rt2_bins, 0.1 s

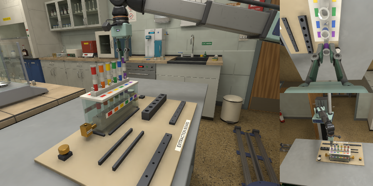R 826 325 1128, -1 0 -100, 100 1 -1, 14. Base. Camera 457 888 1193, 44 -84 -32, -89 -45 -3

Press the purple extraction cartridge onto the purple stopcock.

0 128 128 125 128 128 128 255 128 128 128
